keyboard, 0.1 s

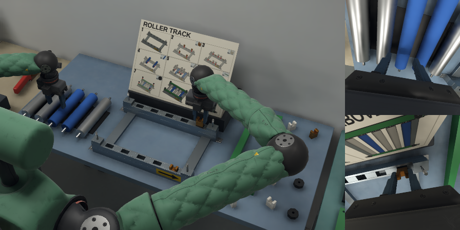R 96 1231 1256, 0 100 0, 91 0 -42, 29. L -489 1235 1357, 0 100 0, 90 0 -43, 57. Base. Camera 1322, -1 69 72, 100 1 0

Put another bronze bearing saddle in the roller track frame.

R> d1 f2 w1 x29
